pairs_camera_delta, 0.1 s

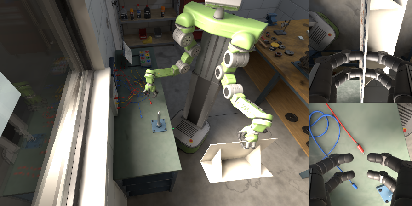R -33 -65 1522, 0 63 78, 95 24 -20, 23, tips 19 -19 131, 18 19 130, -18 20 131, -18 -19 131. L 551 245 1043, 1 63 77, 10 77 -63, 0, tips 18 13 129, 18 -2 128, -18 -2 129, -18 13 129. Base. Camera 1250, -1 -63 -78

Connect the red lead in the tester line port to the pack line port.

R: position x=+5 y=+5 z=+1 rotation rx=-0.3 ry=-0.6 rz=-0.9 grip=+1 thumb thumb_x=+0 thumb_y=-1 thumb_z=+0 index index_x=+0 index_y=+0 index_z=+0 middle middle_x=+0 middle_y=+0 middle_z=+0 ring ring_x=+0 ring_y=+0 ring_z=+0 | L: position x=+0 y=-1 z=-1 rotation rx=-0.2 ry=+0.0 rz=+0.0 thumb thumb_x=+0 thumb_y=-11 thumb_z=-7 index index_x=+0 index_y=+16 index_z=-14 middle middle_x=+0 middle_y=+17 middle_z=-14 ring ring_x=+0 ring_y=-18 ring_z=-11 | base forward=+0 left=+0 turn_left=+0.0
